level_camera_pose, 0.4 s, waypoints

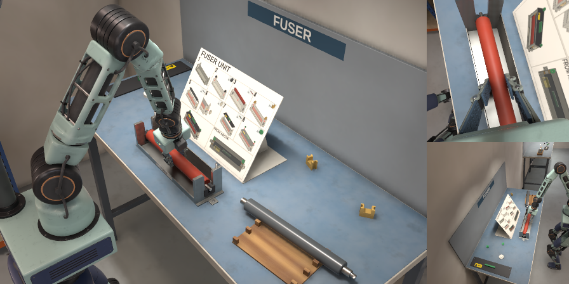R -139 963 1180, -1 91 42, 77 -26 58, 39. Base. Camera 1013, -1 61 79, 100 2 0
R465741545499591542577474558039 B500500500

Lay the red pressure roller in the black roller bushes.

R465743545499591542577474558031
